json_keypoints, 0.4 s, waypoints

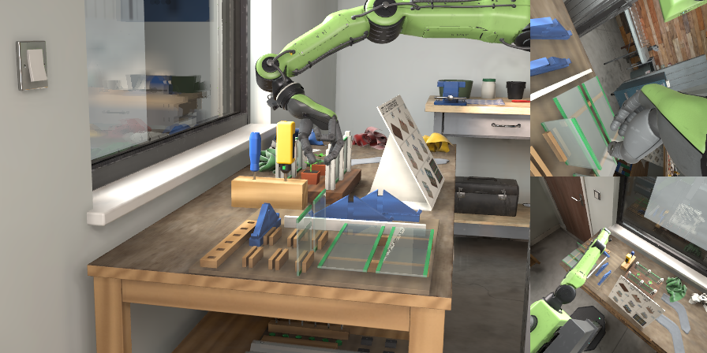R 329 -604 192, 50 13 -86, -23 97 2, 16, tips 15 31 124, 23 62 125, 7 62 126, -10 40 66. Base. Camera 1830 -317 451, -95 -26 -19, -26 96 0
{"arm": {"points": [269.2, -619.9, 295.2, 332.8, -621.5, 191.9, 324.6, -586.6, 192.5], "thumb": [14.8, 31.4, 124.0], "index": [23.4, 62.1, 125.0], "middle": [6.8, 62.4, 125.6], "ring": [-10.3, 40.3, 65.8]}, "base": [0.0, 0.0, 0.000]}

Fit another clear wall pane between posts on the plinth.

{"arm": {"points": [289.0, -600.7, 258.4, 348.9, -615.8, 154.0, 348.9, -580.2, 154.9], "thumb": [14.8, 31.7, 124.0], "index": [23.3, 61.5, 125.0], "middle": [6.8, 62.8, 125.6], "ring": [-10.3, 40.4, 65.8]}, "base": [0.1, 0.0, 0.000]}
